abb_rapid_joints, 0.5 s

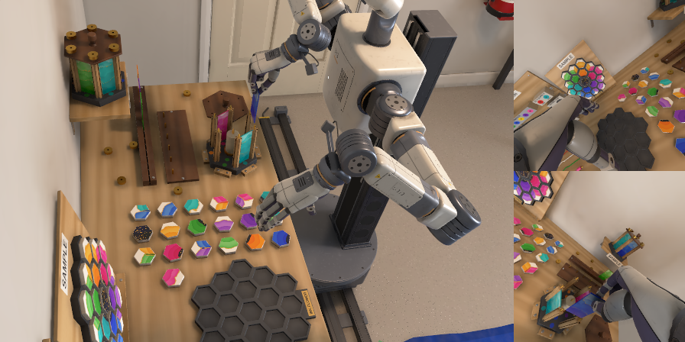R joints 140 7 -100 120 93 -85 111, 388 41 270, 12 -10 -99, 99 -6 13, 0, tips 15 40 124, 16 53 125, 6 45 63, -10 42 56, -22 42 51. L joints 89 93 -53 105 92 -89 13, 429 499 308, 0 0 -100, -100 0 0, 96, tips 15 12 123, 21 -106 124, 4 -106 125, -13 -107 122, -28 -104 102. Torso joints 626. Base. Camera 732 1134 1197, -22 -64 -74, -97 21 11
T_ROB_R: MoveAbsJ [140.0,6.9,-100.0,119.9,92.8,-85.3,111.3], vmax, fine, tool0;
T_ROB_R: g_MoveTo 0.0;
T_ROB_R: Set_thumb [15.2,39.6,124.0];
T_ROB_R: Set_index [16.4,53.0,125.2];
T_ROB_R: Set_middle [6.1,44.8,63.1];
T_ROB_R: Set_ring [-9.9,42.0,56.0];
T_ROB_R: Set_little [-21.7,41.8,50.5];
T_ROB_L: MoveAbsJ [89.0,93.1,-53.0,105.3,91.6,-88.6,12.8], vmax, fine, tool0;
T_ROB_L: g_MoveTo 96.0;
T_ROB_L: Set_thumb [15.1,12.0,123.1];
T_ROB_L: Set_index [21.1,-105.7,124.2];
T_ROB_L: Set_middle [4.0,-106.2,125.3];
T_ROB_L: Set_ring [-12.5,-106.9,121.5];
T_ROB_L: Set_little [-28.1,-104.4,102.2];
Set_torso [626.0];
Set_base [0.0,0.0,0.0];

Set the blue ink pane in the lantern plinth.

T_ROB_R: MoveAbsJ [139.0,6.0,-101.0,120.9,91.5,-84.8,113.5], vmax, fine, tool0;
T_ROB_R: Set_thumb [15.8,48.0,120.8];
T_ROB_R: Set_index [17.2,45.0,122.2];
T_ROB_R: Set_middle [6.1,44.8,63.5];
T_ROB_R: Set_ring [-10.4,41.5,56.7];
T_ROB_R: Set_little [-21.4,41.8,50.4];
Set_base [0.0,-0.2,0.0];
